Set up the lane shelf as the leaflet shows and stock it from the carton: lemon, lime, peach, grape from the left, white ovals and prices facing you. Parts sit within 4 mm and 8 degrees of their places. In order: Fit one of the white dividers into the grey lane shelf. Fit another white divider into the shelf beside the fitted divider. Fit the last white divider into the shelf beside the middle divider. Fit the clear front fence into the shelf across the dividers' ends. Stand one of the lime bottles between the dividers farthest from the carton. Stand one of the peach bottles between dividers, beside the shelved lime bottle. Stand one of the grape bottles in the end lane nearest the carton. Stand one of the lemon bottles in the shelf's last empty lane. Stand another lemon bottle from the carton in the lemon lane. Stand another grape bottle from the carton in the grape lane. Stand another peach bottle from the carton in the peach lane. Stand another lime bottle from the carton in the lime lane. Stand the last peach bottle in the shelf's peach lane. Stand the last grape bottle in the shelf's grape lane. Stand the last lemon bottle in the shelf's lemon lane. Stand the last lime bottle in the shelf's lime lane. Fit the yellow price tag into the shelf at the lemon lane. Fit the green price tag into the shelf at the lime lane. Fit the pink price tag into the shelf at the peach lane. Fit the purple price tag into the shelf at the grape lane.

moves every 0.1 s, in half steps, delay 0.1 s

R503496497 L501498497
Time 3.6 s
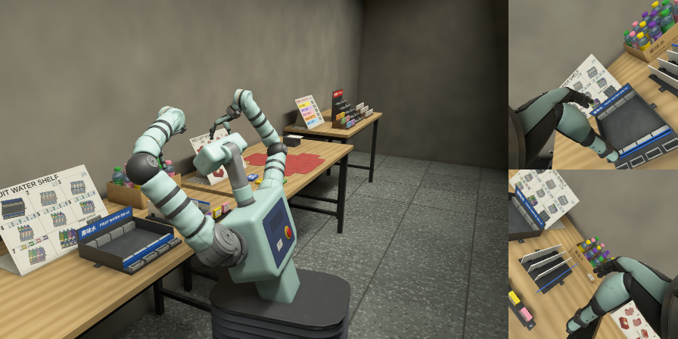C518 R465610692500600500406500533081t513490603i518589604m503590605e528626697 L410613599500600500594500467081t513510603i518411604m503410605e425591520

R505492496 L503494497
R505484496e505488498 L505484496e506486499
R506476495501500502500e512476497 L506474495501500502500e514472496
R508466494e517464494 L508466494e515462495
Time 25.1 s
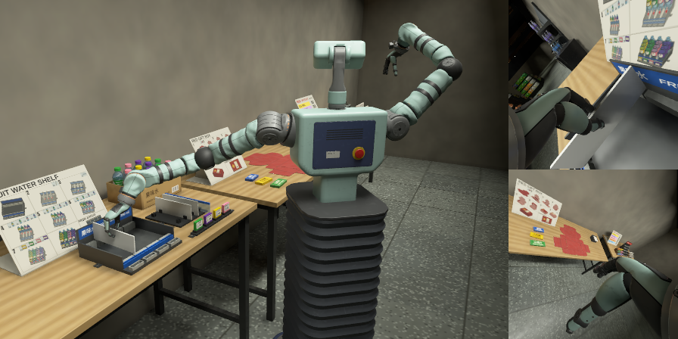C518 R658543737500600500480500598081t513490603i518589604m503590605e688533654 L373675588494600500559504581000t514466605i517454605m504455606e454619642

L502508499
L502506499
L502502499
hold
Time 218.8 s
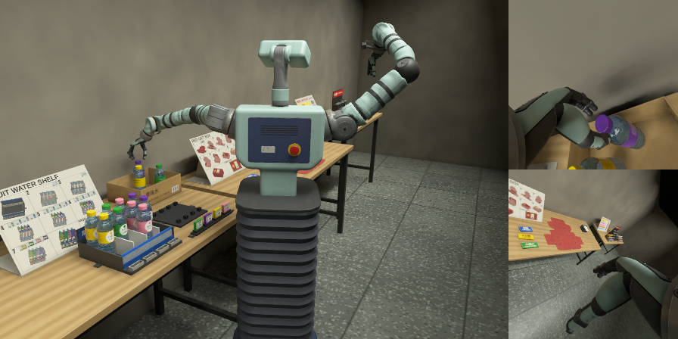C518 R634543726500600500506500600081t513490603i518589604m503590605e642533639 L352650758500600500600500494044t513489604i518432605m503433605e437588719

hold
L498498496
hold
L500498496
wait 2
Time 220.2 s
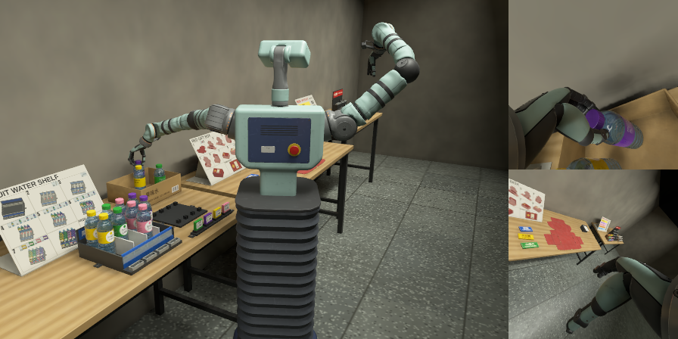C518 R634543726500600500506500600081t513490603i518589604m503590605e642533639 L351659757500600500600500494026t513481604i518441605m503443606e435594717

L501496497t500496500i500504500m500506500
Lt500496500i500505500m500506500
Lt500499500i499500500m500501499
Lt500494498i500502499m500502498
Lt500492498i500502499
Li500504499m500504499
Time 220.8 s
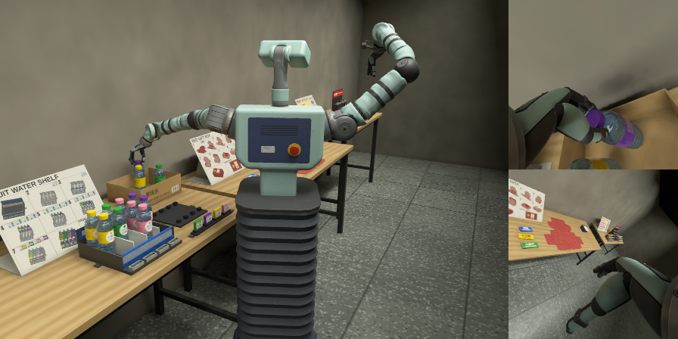C518 R634543726500600500506500600081t513490603i518589604m503590605e642533639 L351658757500600500600500494022t513480604i518444605m503446605e435594717

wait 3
L501496497
hold
hold
L501484497
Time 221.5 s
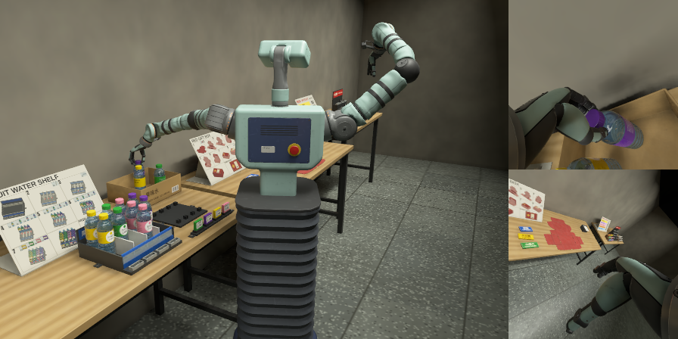C518 R634543726500600500506500600081t513490603i518589604m503590605e642533639 L351658757500600500600500494021t513479604i518444605m503447606e435594717

L503468497
L501440497500494500500
L501414497500488500500
L503404497500484500500
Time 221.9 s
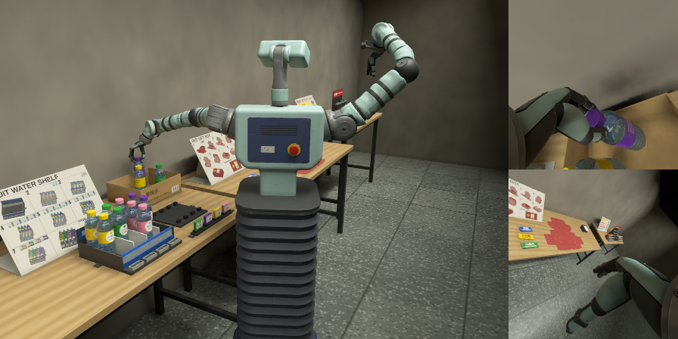C518 R633543727500600500506500600081t513490603i518589604m503590605e642533639 L351650757500600500600500497021t513479604i518444605m503448606e437587719

L505404496500478500500e502448504
L503404497500472500500
L502404495498470501500
L506400484498468501500
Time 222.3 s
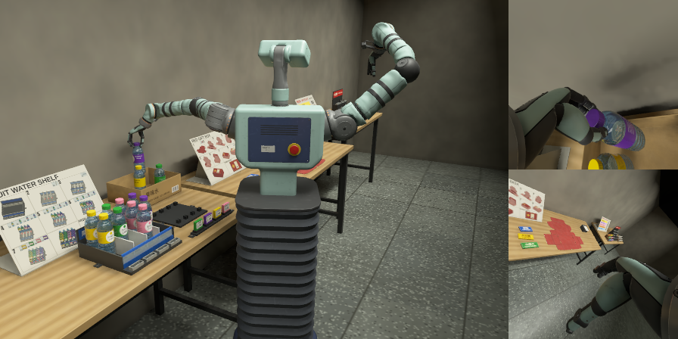C518 R634543726500600500506500600081t513490603i518589604m503590605e642533638 L351630757500600500599500515021t513479604i518444605m503448606e437577719

L511402471500468500500
L519430456500468500500
L526464442500468500500e535470510
L531486424499466498500e543480513
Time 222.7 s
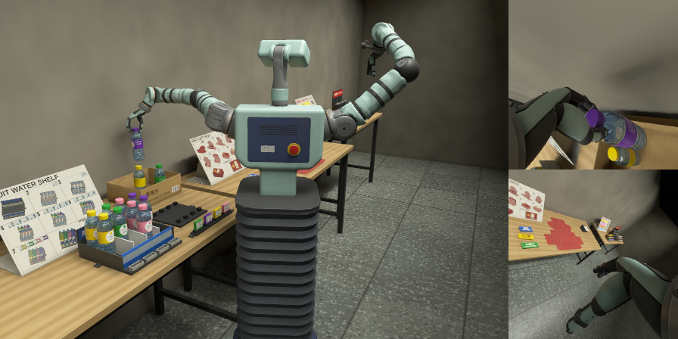C518 R633543727500600500506500600081t513490603i518589604m503590605e642533639 L354613750499600500592500539021t513479604i518444605m503448606e442568721

L537494413499466498500e554484513
L537496408498468501500e550488512
L538496406497468499500e542494509
L538496406497468499500e538496507
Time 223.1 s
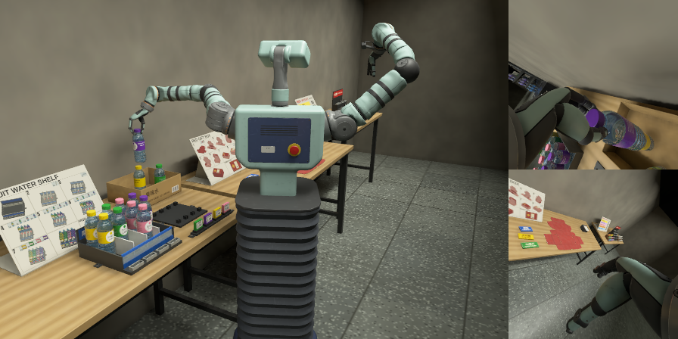C518 R633543727500600500506500600081t513490603i518589604m503590605e642533639 L361613731499600501580500560021t513479604i518444605m503448606e453565723

L536498406497468499500e530494504
L536498406497466499500e525492502
L537498408499466498500
L536498406499468498500
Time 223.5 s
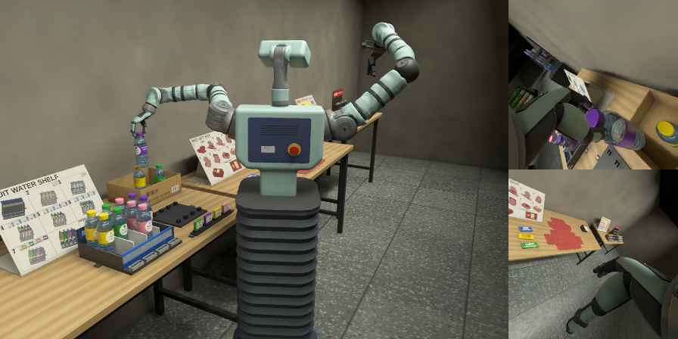C518 R634543726500600500506500600081t513490603i518589604m503590605e642533639 L370613711499600500562500578021t513479604i518444605m503448606e459563724

L536500406497468499500
L536500406497466499500e507502501
L536498406500466500500e502494499
L536498406500468500500e495494498
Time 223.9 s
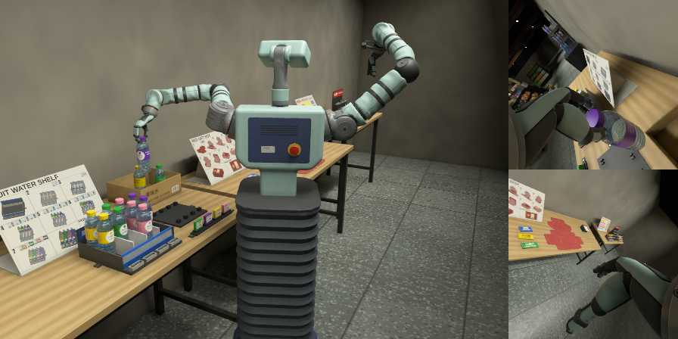C518 R634543726500600500506500600081t513490603i518589604m503590605e642533639 L378613691499600500541500591021t513479604i518444605m503448606e461562724

L536496406497468499500e488500499
L536496406497468499500e481502498
L536496406499468498500e474500496
L536498406499468498500e469496494
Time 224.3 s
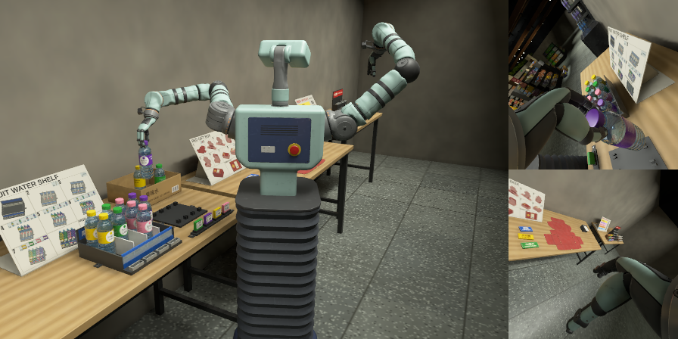C518 R634543726500600500506500600081t513490603i518589604m503590605e642533639 L386613671500600500517500599021t513479604i518444605m503448606e457562723

L535496407498466501500e461498491
L535494407498466501500e456502491
L536494406497468499500e448502487
L536494405497468499500e442498483
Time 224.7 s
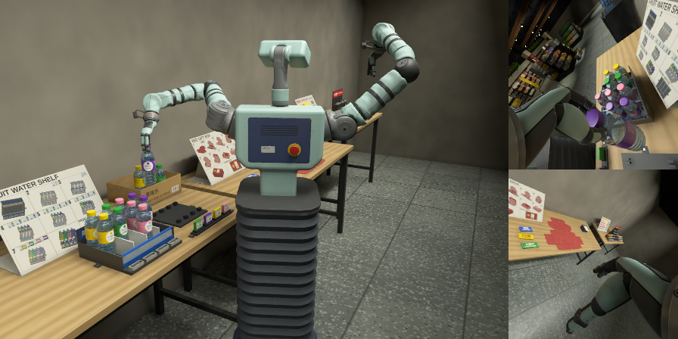C518 R634543726500600500506500600081t513490603i518589604m503590605e642533639 L394613651499600500492499600021t513479604i518444605m503448606e448561721

L536494405500468500500
L536494406500468500500
L535496409497468499500
L531496418497468499500
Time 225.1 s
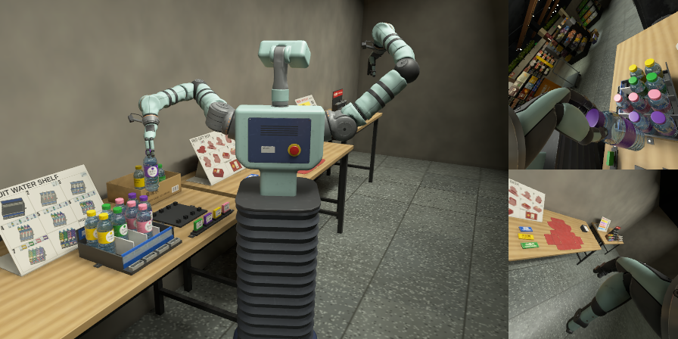C518 R634543726500600500506500600081t513490603i518589604m503590605e642533639 L402613631500600501467499595021t513479604i518444605m503448606e432560714

L526500433498468501500
L521524449498468501500
L515550465498468501500e450514463
L507558481500468500500e459512468
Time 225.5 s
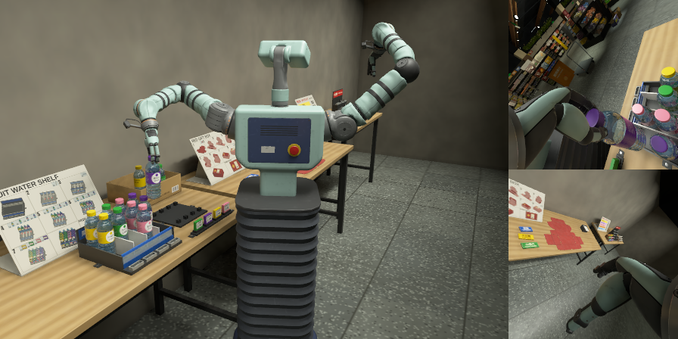C518 R634543726500600500506500600081t513490603i518589604m503590605e642533639 L407617618500600500445500584021t513479604i518444605m503448606e419562706

L501556493500468500500e466516474
L501554497500472500500e472516478
L502550499500478500500e477512480
L502536499500486500500e484510485
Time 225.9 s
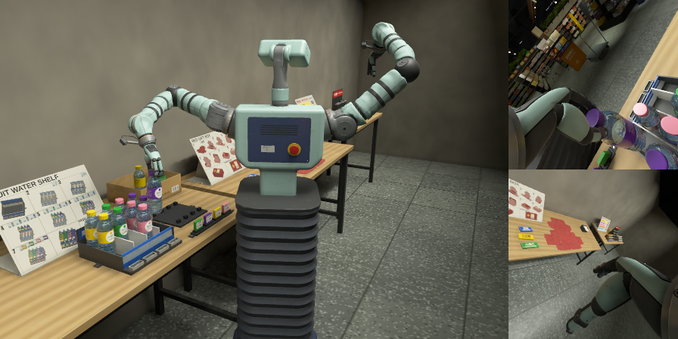C518 R633543726500600500506500600081t513490603i518589604m503590605e642533639 L407631617500600500428500569021t513479604i518444605m503448605e412565700

L502518499500492500500
L502504499501496502500
L502496499501498502500
L502494499
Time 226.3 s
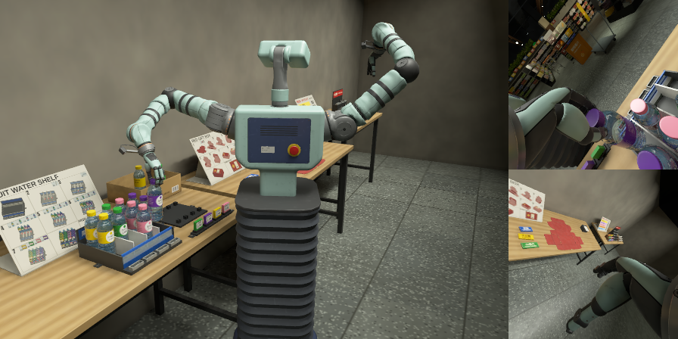C518 R633543726500600500506500600081t513490603i518589604m503590605e642533639 L407636617500600500423500564021t513479604i518444605m503448605e411566699

hold
hold
hold
Li500505499m501502499
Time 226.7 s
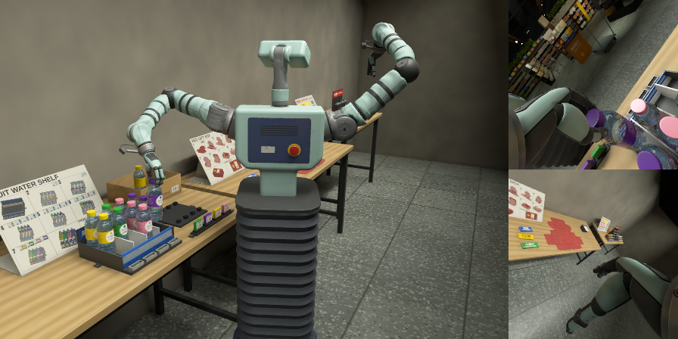C518 R633543726500600500506500600081t513490603i518589604m503590605e642533639 L407636617500600500423500564021t513479604i518444605m503448605e411566699

hold
hold
L503502503497504497500
L505508506493508494500
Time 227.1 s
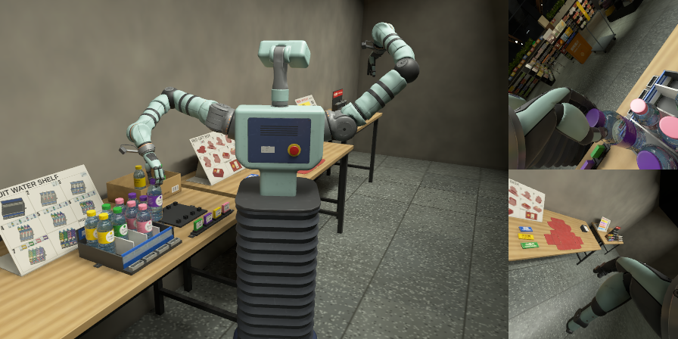C518 R633543726500600500506500600081t513490603i518589604m503590605e642533639 L407636617500600500423500564021t513479604i518445605m504448605e411566699

L503516507496506495500
L499522503
L497522497
L495524494
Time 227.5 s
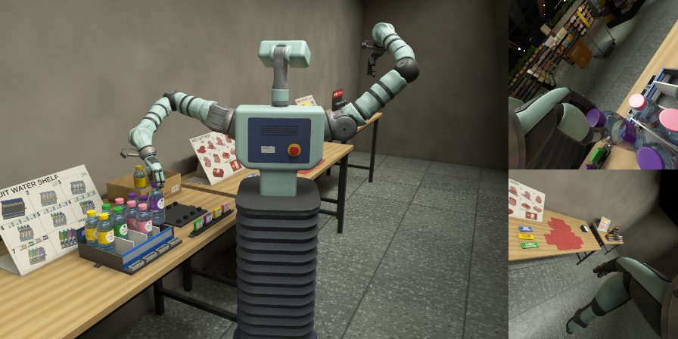C518 R634543726500600500506500600081t513490603i518589604m503590605e642533639 L408641618503600497426504567020t513479604i518445605m504448605e411570700

L496538495
L497548499
L499546503
L503536503
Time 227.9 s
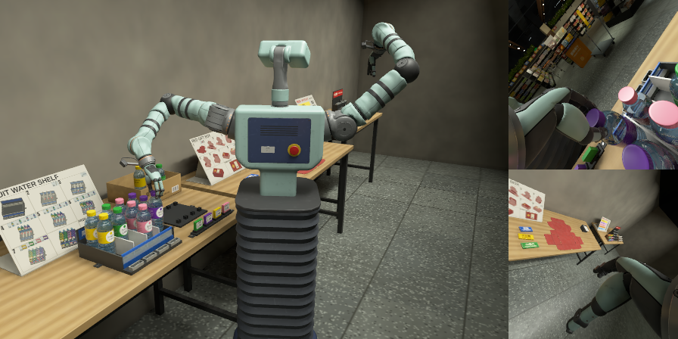C518 R633543726500600500506500600081t513490603i518589604m503590605e642533639 L406651617503600497426504567020t513479604i518445605m504448605e408575698

L503522501t501494499
L502510499e495500494
hold
hold
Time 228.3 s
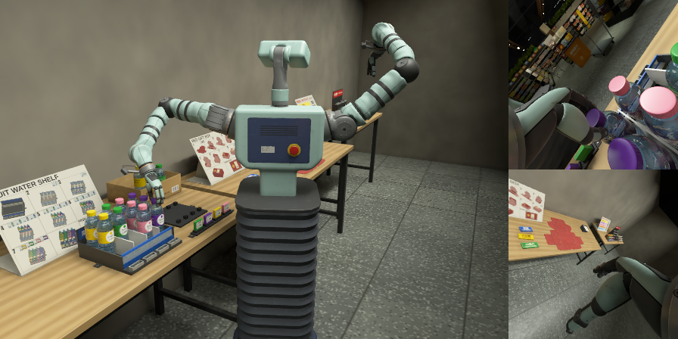C518 R633543726500600500506500600081t513490603i518589604m503590605e642533639 L407656618503600497426504567020t513479604i518445605m504448605e407576696

hold
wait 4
L502498499
hold
L500498500
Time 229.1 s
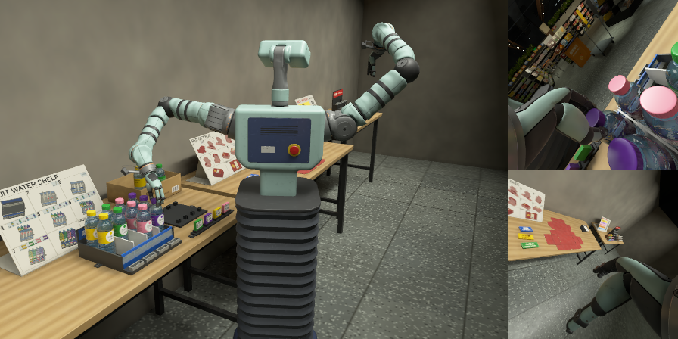C518 R634543726500600500506500600081t513490603i518589604m503590605e642533639 L407656618503600497426504567020t513479604i518445605m504448605e408576697

hold
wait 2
Le512534517
Le525570530
Le531584530
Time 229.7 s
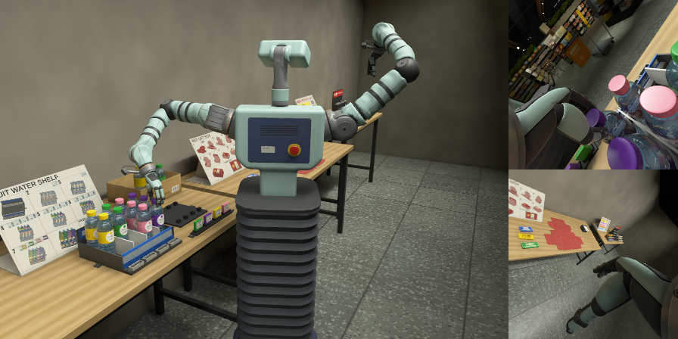C518 R634543726500600500506500600081t513490603i518589604m503590605e642533639 L407656618503600497426504567020t513479604i518445605m504448605e410584700

Le534590522
Lt501496499i499503499m500501500e530576513
L501496497t500499500i500501500m500501500
L501494497t500501500i500499500m500499500
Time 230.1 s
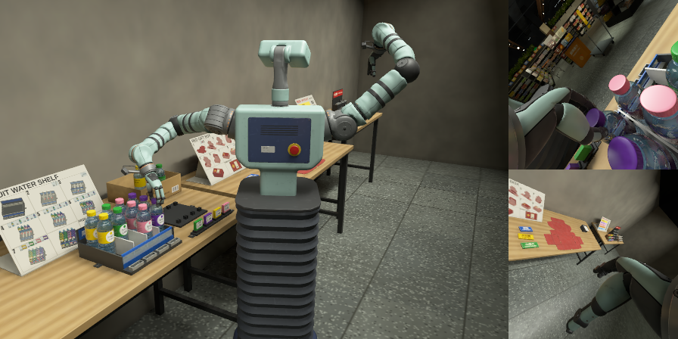C518 R634543726500600500506500600081t513490603i518589604m503590605e642533639 L407656618503600497426504567021t513480604i518445605m504448605e416598703

Lt500502500i500498500m500498500
L499494498t500502500i500498500m500497500
Lt500502500i500497500m500497500
L502488499t500507500i500492500m500489500
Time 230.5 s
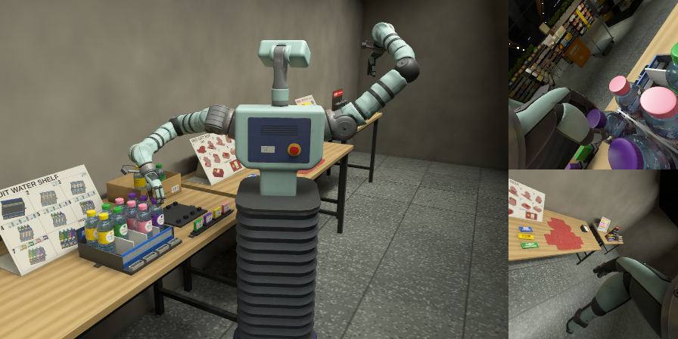C518 R633543726500600500506500600081t513490603i518589604m503590605e642533639 L407656618503600497426504567027t513482605i518442605m504445605e416598703

L502474499t500511500i500490500m500487500
L500462504500508500500m500490500
L494456516500528500500t500503500
L489458529500546500500t500498500e555504543
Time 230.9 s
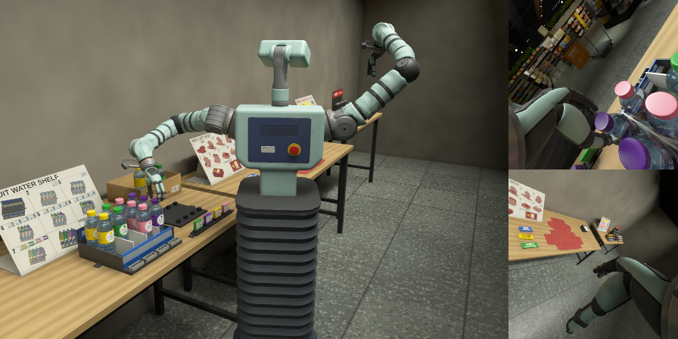C518 R633543726500600500506500600081t513490603i518589604m503590605e642533639 L406649620502600497433504574047t513492605i518433605m504433606e419595707

L483472545500558500500
L477486556500564500500
L476492559500566500500
L476496557503566501500
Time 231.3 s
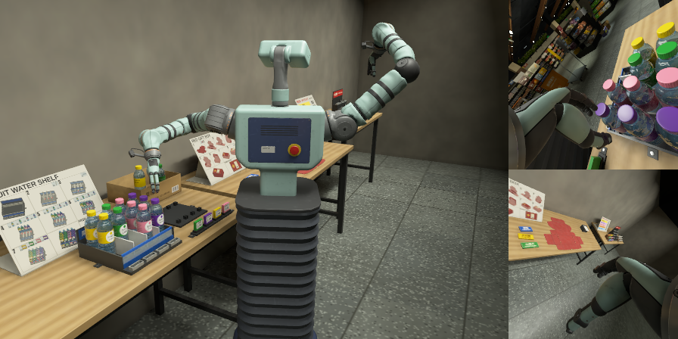C518 R634543727500600500506500600081t513490603i518589604m503590605e642533639 L401645631501600496474504597044t513489605i518432605m504433606e437597717

L475498556503566501500
L474498558500566500500
L474498558500566500500e571516511
L476498557502564499500e562518507
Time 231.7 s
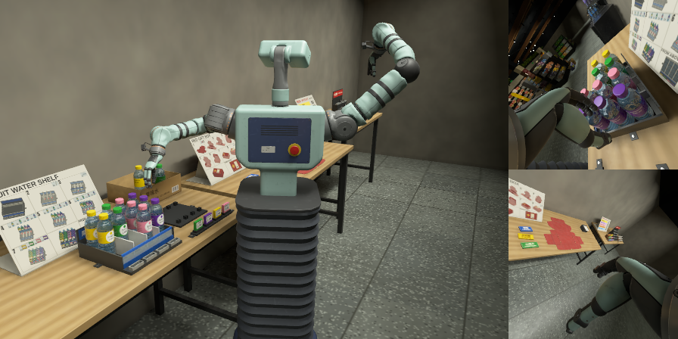C518 R634543726500600500506500600081t513490603i518589604m503590605e642533639 L396645645499600496525504597044t513489605i518432605m504433606e453600722

L476498557502564499500e552518503
L474498558503566501500e544520500
L473498556503566501500e532512498
L473498556502566499500e521508497
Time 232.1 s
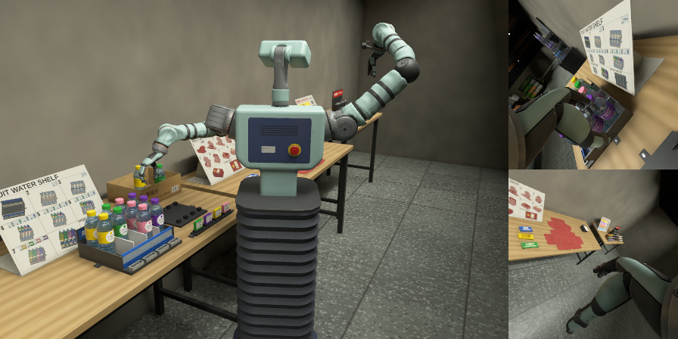C518 R634543727500600500506500600081t513490603i518589604m503590605e642533639 L390644658498600498569503573044t513489605i518432605m504433606e464603722

L475498556502566499500
L475500556502566499500
L473500556503566501500
L472500559503566501500
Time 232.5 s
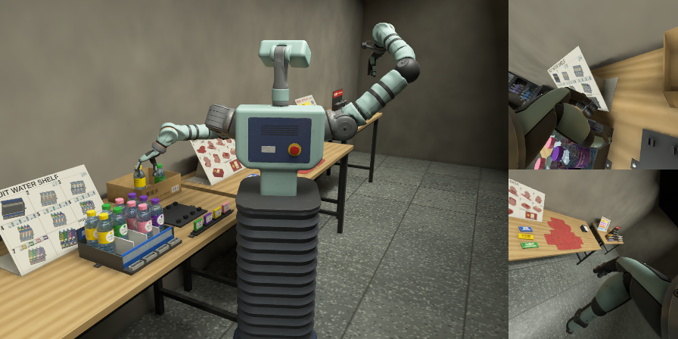C518 R634543726500600500506500600081t513490603i518589604m503590605e642533639 L385644671498600499595503530044t513489605i518432605m504433606e466607721

L473498556502566499500
L473498556502566499500e470518492
L473498556502566499500e465514492
L473498556502566499500
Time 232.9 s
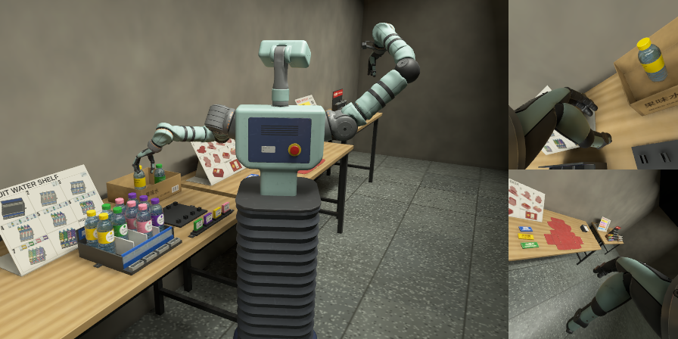C518 R634543726500600500506500600081t513490603i518589604m503590605e642533639 L380645683498600499599502486044t513489605i518432605m504433606e462610720

L472498555502566499500
L473500556501566497500
L473498556501566497500
L473496556502564499500
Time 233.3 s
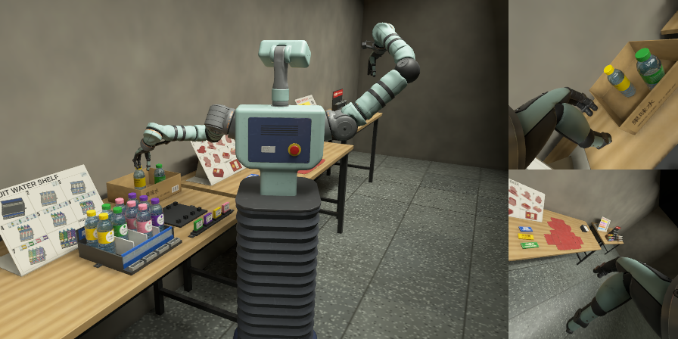C518 R634543726500600500506500600081t513490603i518589604m503590605e642533639 L374645698498600500575501434044t513489605i518432605m504433606e451608719

L473496556502564499500
L473498556501566497500
L473498556501566497500
L473496556502566499500
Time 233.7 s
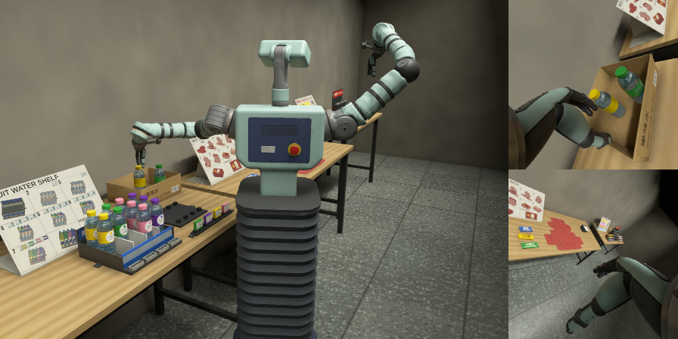C518 R634543726500600500506500600081t513490603i518589604m503590605e642533639 L368645712499600500534500406044t513489605i518432605m504433606e439604716

L474496554502566499500
L474498554502566499500
L474500554500564500500
L475504551500564500500
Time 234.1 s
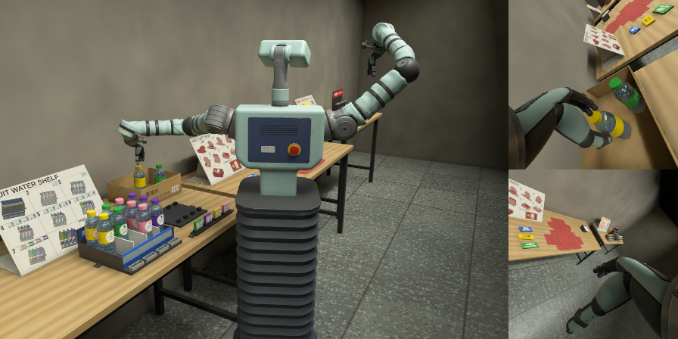C518 R634543726500600500506500600081t513490603i518589604m503590605e642533639 L362645725500600500484500401044t513489605i518432605m504433606e427600711

L478510543500564500500
L482514532503556501500
L489522518503536501500
L494522507501516502500
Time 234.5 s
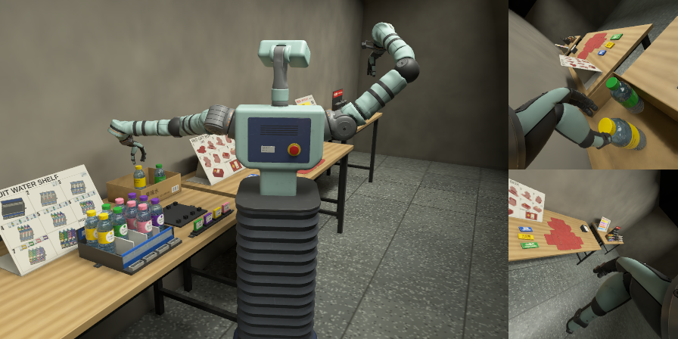C518 R633543726500600500506500600081t513490603i518589604m503590605e642533639 L359649734500600500446500416044t513489605i518432605m504433606e413600700

L497510499
hold
hold
hold
